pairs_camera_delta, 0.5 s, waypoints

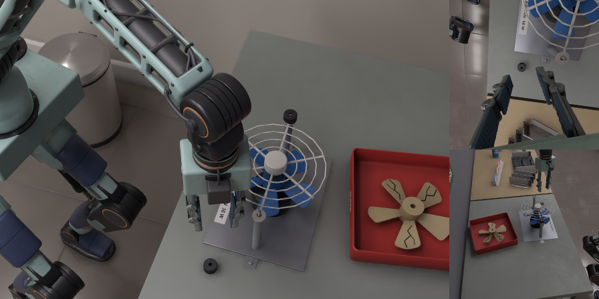R -14 109 981, -1 57 82, 99 -9 7, 46. Base. Camera 1018, 0 -58 -82

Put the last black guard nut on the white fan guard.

position x=-11 y=+66 z=+63 rotation rx=+0.2 ry=-24.9 rz=-35.5 | base forward=+0 left=+0 turn_left=+0.0
